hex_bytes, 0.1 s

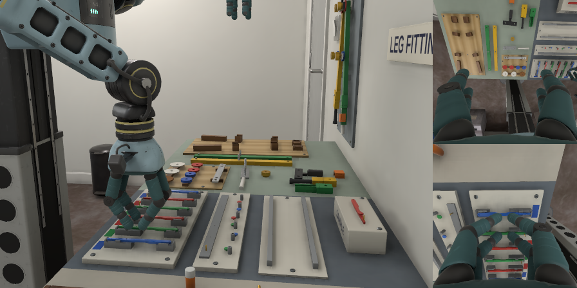R -129 267 631, -1 100 0, -99 -1 14, 8, tips 19 -12 131, 19 12 131, -19 12 131, -19 -12 131. L 59 -89 1083, 0 100 0, -13 0 -99, 112, tips 19 66 131, 19 -66 131, -19 -66 131, -19 66 131. Base. Camera 316, 0 23 97, 100 1 0

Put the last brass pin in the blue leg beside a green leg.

8526F381E800800800EDF800800800800800800800800800800800800800800800800800800000800800800800800800800800800800800800800800800
